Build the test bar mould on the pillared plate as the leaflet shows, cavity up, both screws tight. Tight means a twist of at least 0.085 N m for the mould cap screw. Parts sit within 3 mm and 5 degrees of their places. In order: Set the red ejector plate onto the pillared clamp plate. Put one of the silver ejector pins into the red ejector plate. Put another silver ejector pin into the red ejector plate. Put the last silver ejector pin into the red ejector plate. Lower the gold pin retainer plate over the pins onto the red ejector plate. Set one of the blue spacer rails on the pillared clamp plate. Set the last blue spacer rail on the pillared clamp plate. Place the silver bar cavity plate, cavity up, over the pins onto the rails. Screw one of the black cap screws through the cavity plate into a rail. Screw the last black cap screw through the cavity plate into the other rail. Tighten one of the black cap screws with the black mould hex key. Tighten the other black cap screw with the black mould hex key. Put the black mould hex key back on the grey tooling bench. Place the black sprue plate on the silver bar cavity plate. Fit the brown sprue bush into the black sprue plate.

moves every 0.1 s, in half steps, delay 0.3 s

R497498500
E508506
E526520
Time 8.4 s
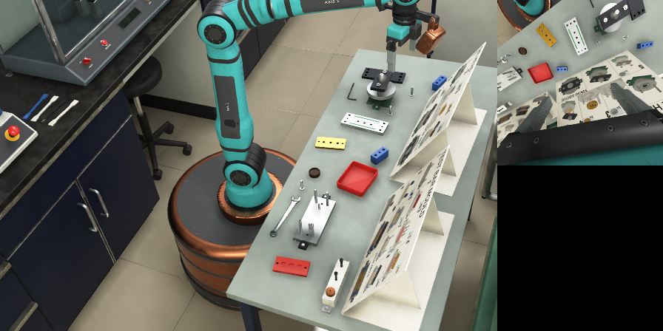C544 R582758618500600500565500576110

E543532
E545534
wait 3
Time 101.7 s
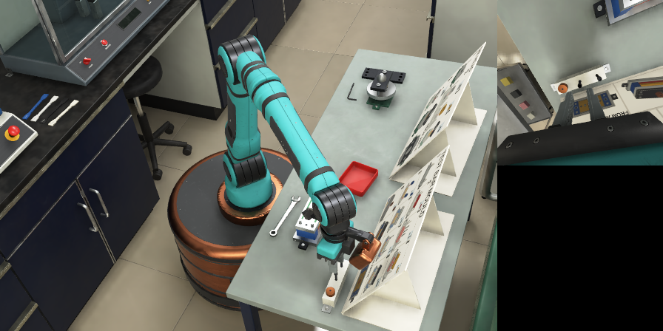C544 R520816484500600501553500585025

hold
hold
hold
hold
R500496504
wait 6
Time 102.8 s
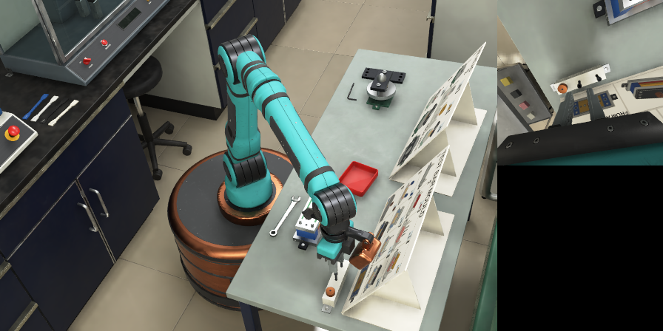C544 R520816484500600500553500585025

hold
R499504503498500501500
R498512504
R496524505
R495532503
R495534503
R498534504
R499524503
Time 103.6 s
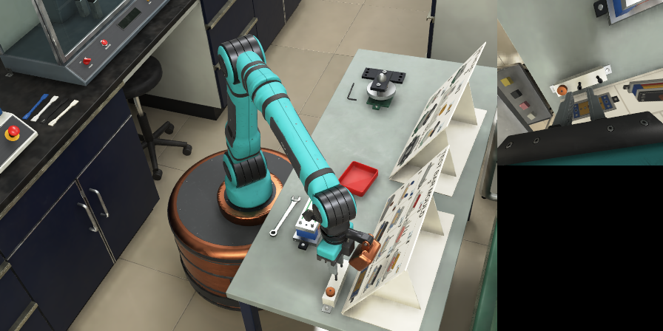C544 R519820484500600500553500585025

R499516503
hold
R499502503
hold
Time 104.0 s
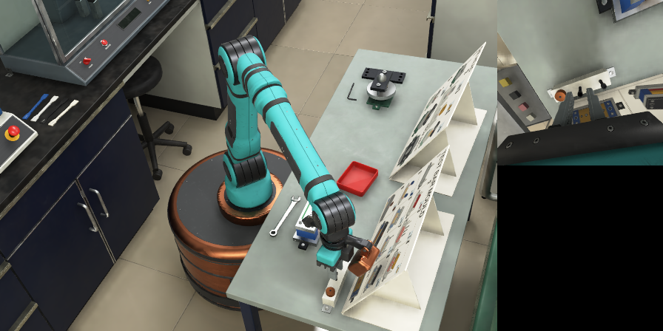C544 R519825484500600500553500585025

R501498502500500500475
hold
hold
R499496503
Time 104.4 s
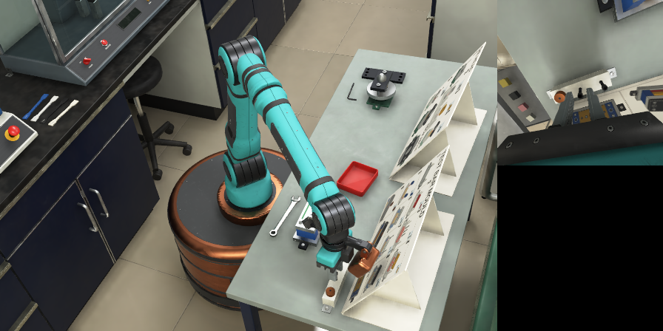C544 R519825484500600500553500585010

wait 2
R499482503
R499464503
R499436506
R496416509498496501500
R490406530497486499500
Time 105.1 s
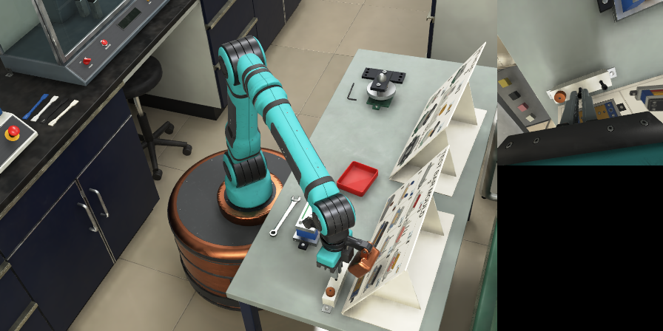C544 R519824484500600500553500585008

R480410555500472500500
R468426587500458500500
R459444609500448500500
R455466622500440500500
